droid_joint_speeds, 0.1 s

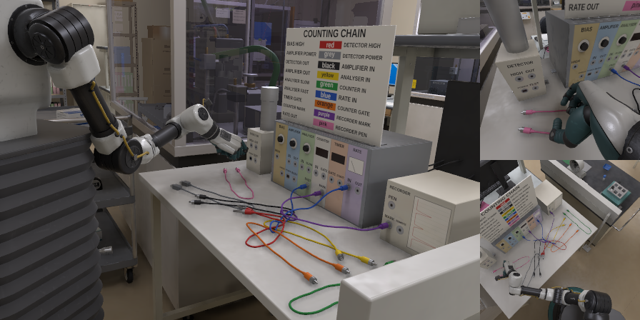R joints 25 -2 77 -30 -62 89, 626 -284 888, 54 19 -82, 31 -95 -2, 16, tips 17 25 106, 17 68 107, 7 44 74, -10 40 66, -21 39 60. Torso joints 380. Base. Camera -619 -896 1266, 87 41 -27, 43 -90 3

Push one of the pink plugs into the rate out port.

[0.25, -0.16, -0.78, -0.19, 0.47, -0.03, 0.84, 0.000, 0.000, 0.000, 0.000, 0.000, 0.000, 0.000, 0.000, 0.000, 0.000, 0.000, 0.000, 0.000, 0.000, 0.000, 0.000, 0.000, 0.000, 0.00]
